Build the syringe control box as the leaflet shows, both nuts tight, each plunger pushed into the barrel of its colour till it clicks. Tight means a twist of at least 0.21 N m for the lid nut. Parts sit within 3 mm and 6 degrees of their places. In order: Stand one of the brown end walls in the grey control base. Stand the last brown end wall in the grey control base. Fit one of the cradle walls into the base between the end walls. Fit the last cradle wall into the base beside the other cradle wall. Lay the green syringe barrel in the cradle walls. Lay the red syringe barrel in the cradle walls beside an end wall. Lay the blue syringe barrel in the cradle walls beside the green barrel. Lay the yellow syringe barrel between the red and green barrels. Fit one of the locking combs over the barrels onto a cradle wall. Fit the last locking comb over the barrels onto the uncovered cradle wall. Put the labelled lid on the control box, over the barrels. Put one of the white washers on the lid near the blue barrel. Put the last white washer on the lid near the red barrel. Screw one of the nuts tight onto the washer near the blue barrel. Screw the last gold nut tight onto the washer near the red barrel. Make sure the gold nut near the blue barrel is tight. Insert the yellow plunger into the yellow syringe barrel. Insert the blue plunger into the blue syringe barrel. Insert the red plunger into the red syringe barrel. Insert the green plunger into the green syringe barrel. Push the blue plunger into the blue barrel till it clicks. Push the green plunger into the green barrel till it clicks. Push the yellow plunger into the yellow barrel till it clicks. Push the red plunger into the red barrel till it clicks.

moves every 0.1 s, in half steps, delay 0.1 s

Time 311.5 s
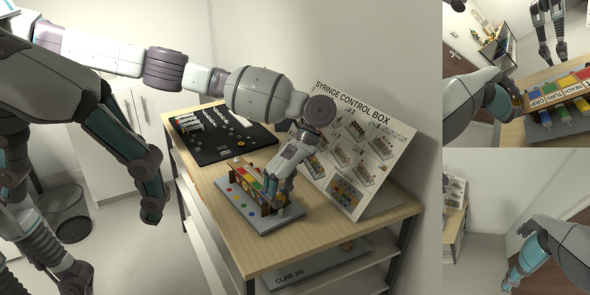C533 R464548310500600500599500487119t521486652i530630654m506630655e360553253 L530658427500600499582501558016t523459653i534423654m508423654e454581480

L499498498504504501500
L497500499
hold
Lt499478493
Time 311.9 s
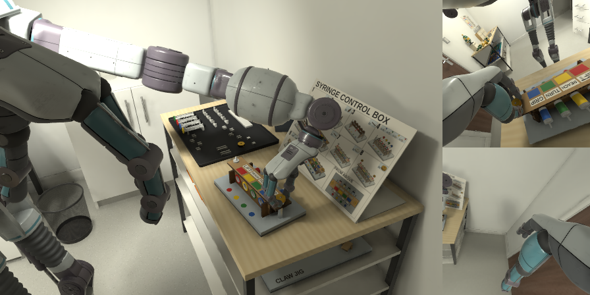C533 R464548311500600500599500487119t521486652i530630654m506630655e360554253 L530658427500600500584500554016t522459653i534424654m508423654e455579474

Lt499484495i499507498m500508497
L499500496502496499500t500494498i500502499m500503499
L499500496500494500500t500500499i500499500m500499500
L497500499500490500500t500500499
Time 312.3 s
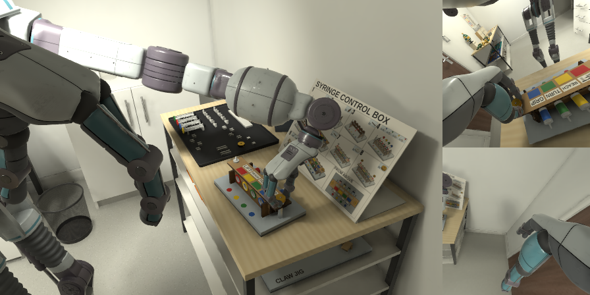C533 R464548310500600501599500487119t521486652i530630654m506630655e360554253 L530658427500600501583499556017t522461653i534424654m509423654e455579474

L499500498500480500500t500499500i499499500m500499500
L499500498500448500500t500499500i500499500m500498500
L498498501500416500500t500501500i500497500m500497500e466540633
L496498506498398501500m500498500
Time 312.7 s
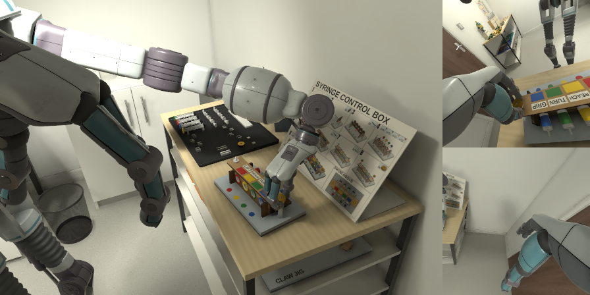C533 R464549310500600501599500487119t521486652i530630654m506630655e360553253 L530658426500600502566499576022t521464653i534421654m509421654e453582483

L496498506496396499500e445538647
L495498504496402499500t501498499
L496498499496410499500t501500500
L497500497495416497500t500501500
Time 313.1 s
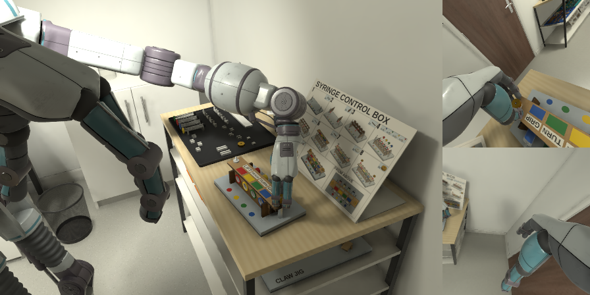C533 R464548311500600501599500487119t521486652i530630654m506630655e359553253 L529657427499600502499498600024t522464653i534419654m509420654e444589511

L497502499495420497500m500499500
L498500501495424497500e458534545
L498498501497424499500e451566518
L497502499499422498500i500499500e448588494
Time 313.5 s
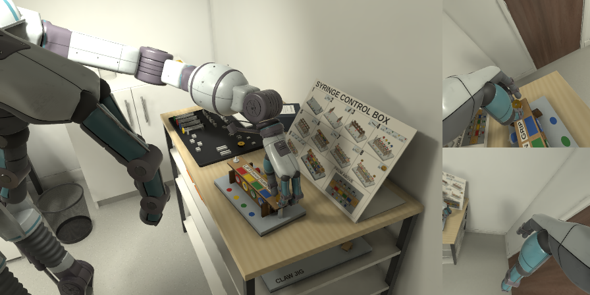C533 R464548310500600501599500487119t521486652i530630654m506630655e359553253 L529657426498600500445499584025t522465653i534419654m509419654e436593525

L500500500499420498500e459576484
L502500499501416497500
L502502499501412497500
L501502497502408499500
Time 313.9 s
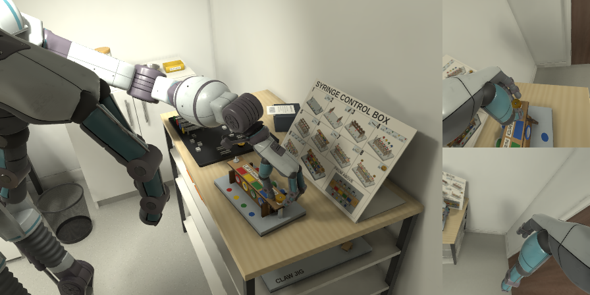C533 R464548310500600501599500487119t521486652i530630654m506630655e360554253 L529657426498600498408499539026t522465653i534419654m509418654e427608522

L500502500504400499500
L502500499504394499500e510536402
L501500497504390499500t499501500
L503500497504390501500
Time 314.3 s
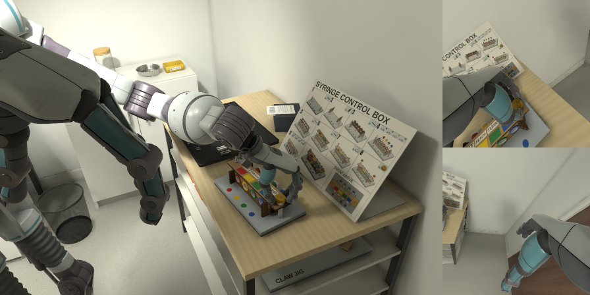C533 R464548310500600500599500487119t521486652i530630654m506630655e360554253 L529657426500600497405499468026t522465653i534418654m509418654e427617508

L499504498505390503500e527508365
L501502497507402502500
L499500498506442500500
hold
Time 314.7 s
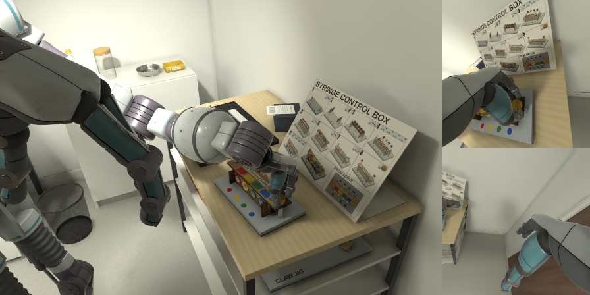C533 R464548310500600500599500487119t521486652i530630654m506630655e360553253 L530657426500600497450498414027t521466653i534418654m509418654e431619483

hold
hold
hold
hold
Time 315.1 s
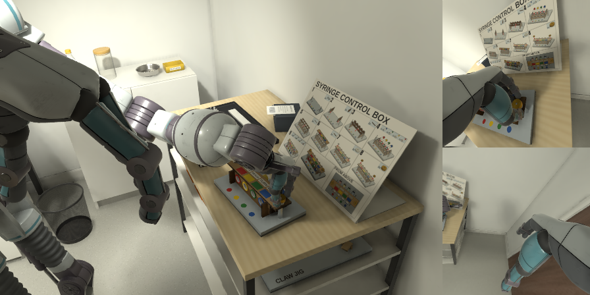C533 R464548310500600500599500487119t521486652i530630654m506630655e360553253 L529657426501600499452500412027t521466653i534418654m509418654e431619479

hold
L503500501
L501500502
hold
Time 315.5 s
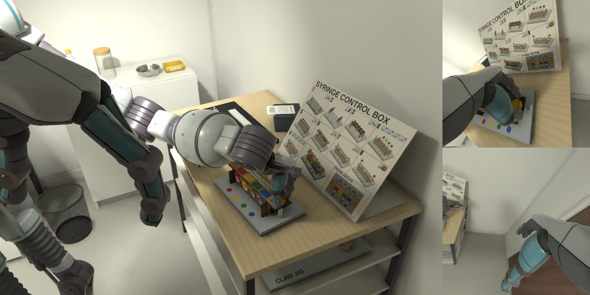C533 R464548310500600501599500487119t521486652i530630654m506630655e360553253 L529658426501600500452500412027t521466653i534418654m509418654e431619479

hold
L500500500500502500500i500499500
L500500500500506500500t500497500i500503500m501503500
L500500500500510500500t500496500m501504500
L500500500500520500500i500504500m500504500
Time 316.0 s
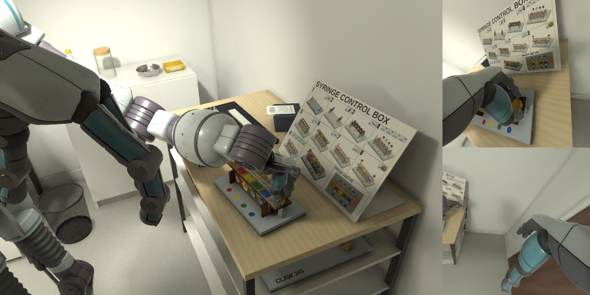C533 R464548310500600501599500487119t521486652i530630654m506630655e360553253 L529658426501600500451500413026t521465653i534418654m509419654e431619480

L500502500500554500500t500502500i500504500m500504500e491500568
L499502503500588500500i500504500m500499500
L497502503500606500500t501495499i499501500m500502499
L496500501498610501500t502482496i499506498m499507497e480480625
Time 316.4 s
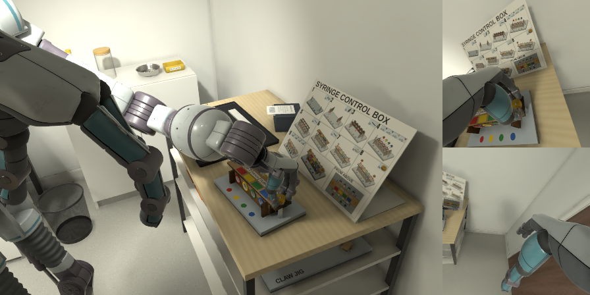C533 R464549310500600501599500487119t521486652i530630654m506630655e360553253 L529658426500600500423500436022t521465653i534423655m509422654e429619492

L498500501496610501500t503471491i498512496m499513495
L498498501496608499500t502472490i498514495m499514494
L500498500496600499500t502472490i498515495m499515494e495456582
L500498500496592499500t503474490
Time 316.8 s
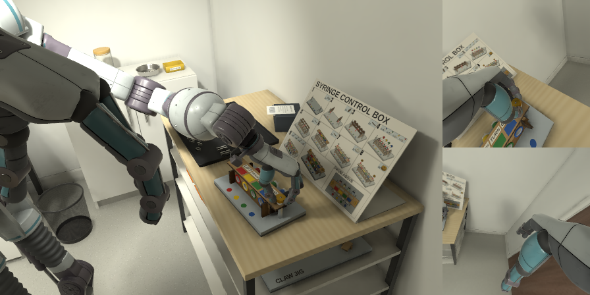C533 R464548310500600501599500487119t521486652i530630654m506630655e360554253 L529658427499600502401499510016t522459652i534423654m508423654e427613515

L500498500496586501500
L499498498496580501500t504475491i497513495m500513495e530432534
L499498496496576501500t503477492m500512495e545412527
L500498500497572503500t504478492i497512496e547416508
